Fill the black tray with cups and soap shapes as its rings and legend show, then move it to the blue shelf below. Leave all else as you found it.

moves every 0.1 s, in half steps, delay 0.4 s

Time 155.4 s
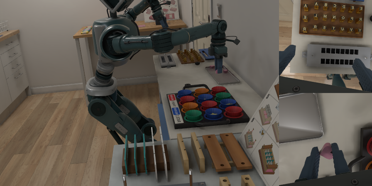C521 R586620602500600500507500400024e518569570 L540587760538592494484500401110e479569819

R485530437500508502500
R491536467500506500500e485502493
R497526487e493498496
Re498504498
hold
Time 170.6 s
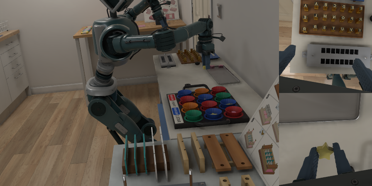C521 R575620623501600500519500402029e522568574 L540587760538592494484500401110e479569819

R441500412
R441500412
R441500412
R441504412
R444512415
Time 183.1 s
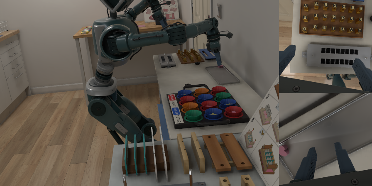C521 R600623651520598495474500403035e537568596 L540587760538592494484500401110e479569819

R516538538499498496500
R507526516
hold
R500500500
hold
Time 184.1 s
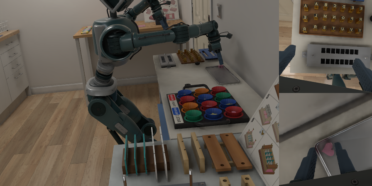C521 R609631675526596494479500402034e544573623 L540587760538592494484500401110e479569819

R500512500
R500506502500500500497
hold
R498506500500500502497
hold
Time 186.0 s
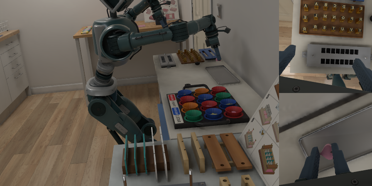C521 R601620661525597496482501402024e540567605 L540587760538592494484500401110e479569819

R450500410e437502423
R448500409e431504428
R449500412498500500500
R449500412
R450502410
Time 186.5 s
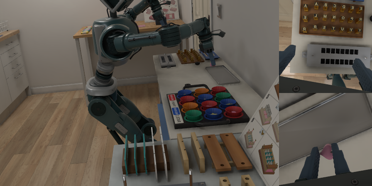C521 R588620637526597496482501402024e527566580 L540587760538592494484500401110e479569819

R450500410
R449500412
R449500412
R450500410
R450500410
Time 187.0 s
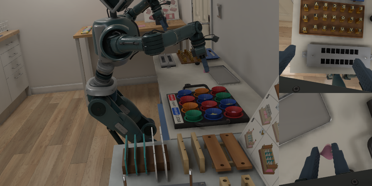C521 R574620612526596495482500402024e507569562 L540587760538592494484500401110e479569819

R449500412
R449500412
R451500412
R452500410
R449502412
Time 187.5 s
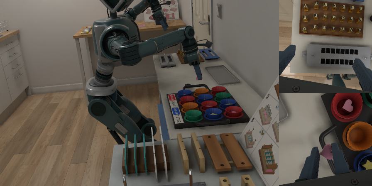C521 R560620587526597495482500402024e482574552 L540587760538592494484500401110e479569819

R451510414e435522509
R457520423e445522509
R472530447e466514507
R485534472
R496522491
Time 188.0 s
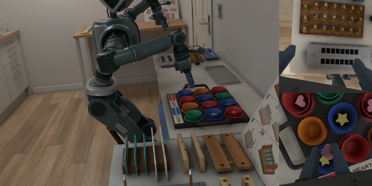C521 R546620563525597495482500402024e460579551 L540587760538592494484500401110e479569819

hold
hold
hold
R500498500500500500524 L505506478500498498460
R500494500 L510514453499498496460
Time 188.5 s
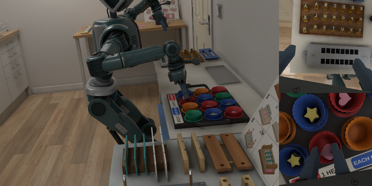C521 R539627551525597495482500402024e451582552 L540587760538592494484500401110e479569819

R502484500 L517520428499496496460
R503476505 L521524412499496494460
R506472511501498496500 L522526405500496492460
R510472521500496492500 L523526403500494492467
R516476532499494487500 L523526403500494492500e596458434
R522482541499494485500 L523526403500496492500e591462425
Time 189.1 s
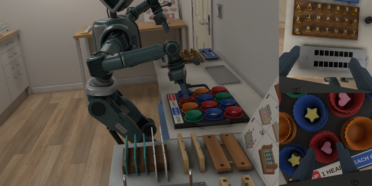C521 R539625551525597495482500402045e452582552 L542590751540591494486500401090e486565817

R526488551499492484500 L522524405497496493500e585470416
R531492558498490481500 L522526405497494493500e581476409
R532496560498490481500 L523526403500494492500
R532498560498490479500 L523528403500496492500
R532500562498490479500 L522532405498496491500
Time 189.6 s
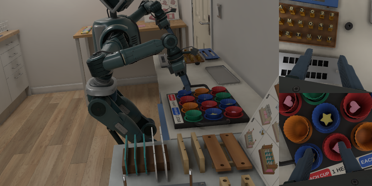C521 R543619558533594496485501401048e452582552 L548597724547588497491501400048e513554801

R530502562500492482500 L521538410498496491500
R527504555499492485500 L519550422500496492500
R523508548500494490500 L515564438499496494500
R515514534501498494500 L509562465499496496500
R510516521 L504552489
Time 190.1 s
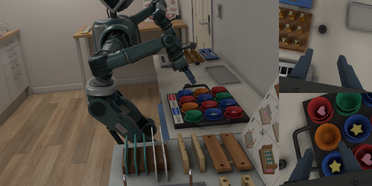C521 R551617574550586497495500400048e454582552 L554605698553585498496501400048e533550774

R504510509 L500528498
L500510500
hold
hold
R500500500
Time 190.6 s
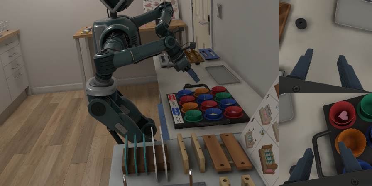C521 R557620585557582499498501400048e459580551 L558620684557582500499500400048e541557756

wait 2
B500497500
B500493500
B500489500
L500500500 B500486500
B500483500
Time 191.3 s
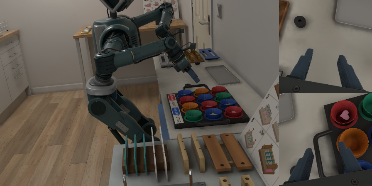C521 R557620585557582500498501400048e459580551 L558621684557582500499500400048e541558756

B500480500
B500477500
B500474500
B500471500
B500469500
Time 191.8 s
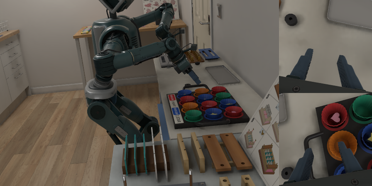C521 R557620578557582500498501400048e459580545 L558621677557582500499500400048e541558750

B500467500
B500465500
B500464500
B500463500
B500462500
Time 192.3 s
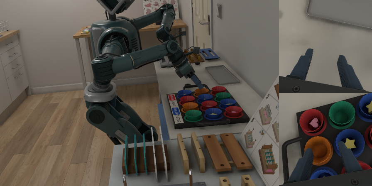C521 R557620563557582500498501400048e459580530 L558621662557582500499500400048e541558736

B500461500
B500461501
B500461501
B500461500
B500462500
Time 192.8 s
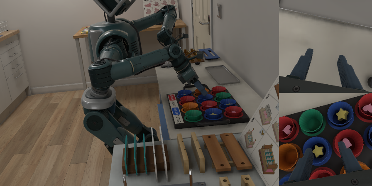C521 R557620543557582500498501400048e459580510 L558621642557582500499500400048e541558716

B500464500
B500465500
B500467500
B500469500
B500471500
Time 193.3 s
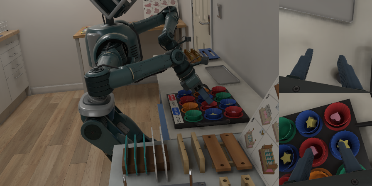C521 R557621522557582500498501400048e460580489 L558621621557582500499500400048e541558695

B500473500
B500476500
B500479500
B500482500
B500485500
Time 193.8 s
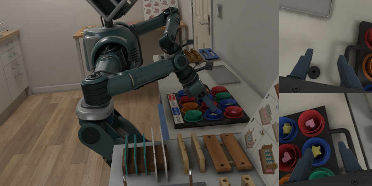C521 R557620505557582500498501400048e460580471 L558621604557582500499500400048e541558677

B500488500
B500492500
B500496500
hold
hold
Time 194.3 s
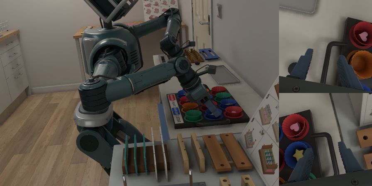C521 R557621495557582500498501400048e460580460 L558621593557582500499500400048e541558666

hold
hold
R500516498 L500514500
R502532498 L500530502
R502546498500498500500 L500542502
R502552498 L498548500
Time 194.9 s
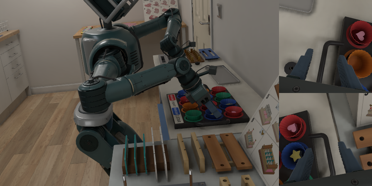C521 R557620493557582500498501400048e460580458 L558621592557582500499500400048e541558664

R500546498 L498544500
R500536500 L500532500
R500520500 L500516500
L500506500
hold
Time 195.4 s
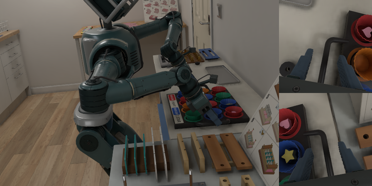C521 R558630493557582500499500400048e460580458 L558629592557582500499500400048e542563663

hold
R500498500500500500460 L500498500500500498460
R500498500500500500460 L500498500500500498460
R500500500500500500460 L500500500500500500460
R500500500500500500466 L500500500500500500462
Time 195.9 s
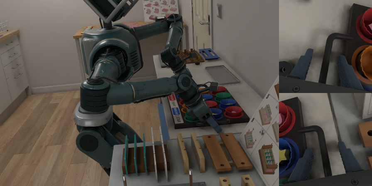C521 R557635493557582500499500400048e460579458 L558633592557582500499500400048e543565662

hold
hold
hold
hold
R501496496 L500496502
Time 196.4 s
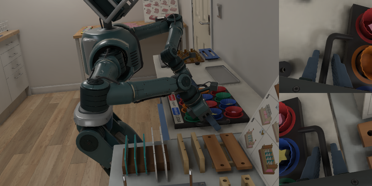C521 R557634493557582500499500400016e460579458 L558633592558582500499500400020e543565662

R500480498 L500480502
R500460498 L501460504
R498446508 L499446512
R498448520 L497448524
R495460542 L496460546
R493474562 L494476568
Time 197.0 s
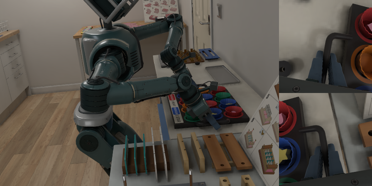C521 R557633493557582501500501400012e460579458 L558632592557582500499500400012e543564662

R492486576 L491488582
R492494578498500500500 L491494582
R493498564 L491496570
R494498546 L493498552
R495498522 L496498528
